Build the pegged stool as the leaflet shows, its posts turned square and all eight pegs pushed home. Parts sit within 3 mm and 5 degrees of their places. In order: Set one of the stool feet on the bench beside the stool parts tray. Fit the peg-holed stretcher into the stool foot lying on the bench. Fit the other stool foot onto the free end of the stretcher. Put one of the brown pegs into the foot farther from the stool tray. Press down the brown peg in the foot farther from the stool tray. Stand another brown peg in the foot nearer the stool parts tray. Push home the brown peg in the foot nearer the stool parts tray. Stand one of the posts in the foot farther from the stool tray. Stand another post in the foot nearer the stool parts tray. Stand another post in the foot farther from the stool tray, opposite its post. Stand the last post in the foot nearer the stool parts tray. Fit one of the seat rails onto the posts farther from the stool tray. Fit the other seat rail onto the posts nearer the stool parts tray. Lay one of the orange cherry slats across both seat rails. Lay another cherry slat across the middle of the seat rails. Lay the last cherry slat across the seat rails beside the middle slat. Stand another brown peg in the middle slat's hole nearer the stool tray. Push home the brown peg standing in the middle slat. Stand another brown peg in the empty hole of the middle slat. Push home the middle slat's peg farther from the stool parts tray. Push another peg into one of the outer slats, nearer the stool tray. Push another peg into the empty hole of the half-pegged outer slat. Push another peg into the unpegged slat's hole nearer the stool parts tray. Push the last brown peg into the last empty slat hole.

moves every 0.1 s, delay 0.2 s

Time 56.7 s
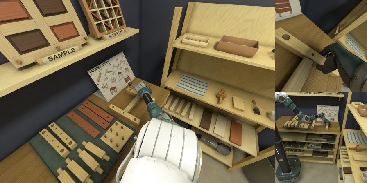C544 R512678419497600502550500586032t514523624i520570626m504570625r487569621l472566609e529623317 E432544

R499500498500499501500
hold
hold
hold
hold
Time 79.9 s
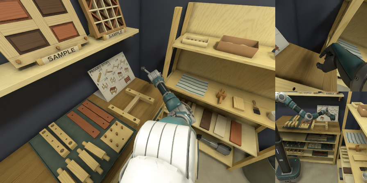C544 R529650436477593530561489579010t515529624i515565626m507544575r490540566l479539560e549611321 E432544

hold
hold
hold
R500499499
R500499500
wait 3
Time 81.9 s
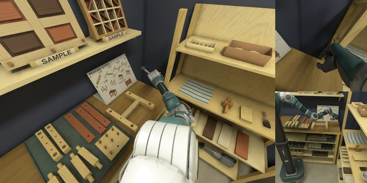C544 R529650437478593530561489579010t515529624i515565626m507544575r490540566l479539560e548611321 E432544

B481452526
B482452526
B482452526
B482454525
B483456524
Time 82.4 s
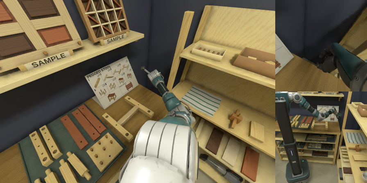C544 R529650437478593530561489579010t515529624i515565626m507544575r490540566l479539560e548611321 E432544

B484458522
B485461521
B486465519
B488470517
B490474514
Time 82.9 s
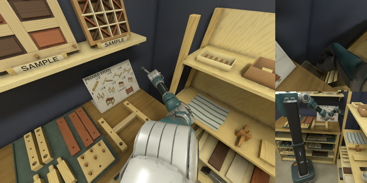C544 R529650436478593530561489579010t515529624i515565626m507544575r490540566l479539560e548611321 E432544

B492480511
B494485508
B496491505
hold
hold
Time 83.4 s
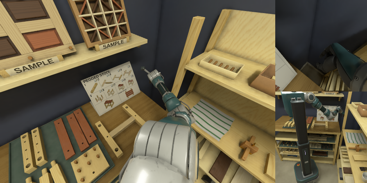C544 R528650436478593530561489579010t515529624i515565626m507544575r490540566l479539560e548611320 E432544

hold
hold
hold
hold
hold
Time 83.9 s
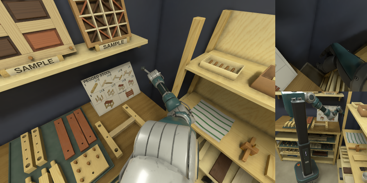C544 R529650437478593530561489579010t515529624i515565626m507544575r490540566l479539560e549611321 E432544

hold
R505501501500503501500
R511505505500506502500
R517508510500510503500
R521510513501513503500
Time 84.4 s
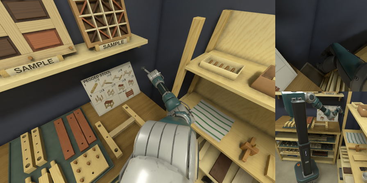C544 R529651437478593530562489578010t515529624i515565626m507544575r490540566l479539560e548611321 E432544

R523511514501514503500
R523511512501514503500
R518507509501511503500
R513505505500508502500
R507501502500504501500
